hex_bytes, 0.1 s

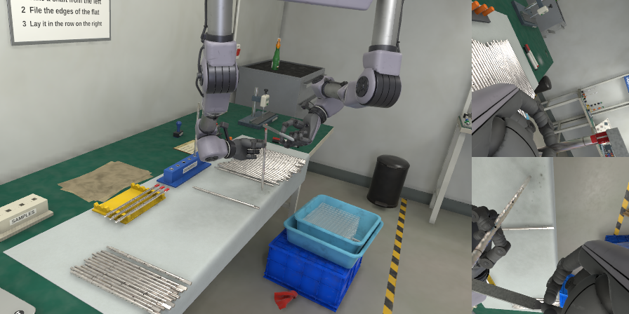R 192 391 1196, -89 -1 -46, 11 96 -24, 0, tips 15 35 109, 21 54 110, 5 45 62, -12 43 56, -28 40 51. L 164 460 1284, 99 -12 -2, -6 -32 -95, 0, tips 15 -38 108, 21 -53 109, 5 -45 63, -12 -43 56, -28 -40 51. Base. Camera 646, 4 38 93, 99 -11 0

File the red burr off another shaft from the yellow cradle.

86E7E980D806803806FF68008008008008008008008008008008008008008008007EF7F87FF800800800FFF800800800800800800800800800800800800800800800800800800
